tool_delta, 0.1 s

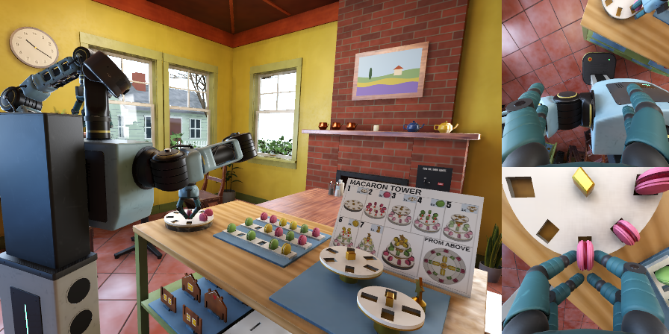R -255 373 1089, 0 100 0, 98 0 20, 18, tips 19 -17 131, 19 17 131, -19 10 128, -19 -10 128. L -566 -2 949, 0 100 0, 94 0 -35, 112, tips 19 66 131, 19 -66 131, -19 -66 131, -19 66 131. Base. Camera 451, 0 14 99, 100 -3 0

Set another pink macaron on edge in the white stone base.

R501499506500500500485t500505498i500492497m500501500r500499500 L500500500 B500500500
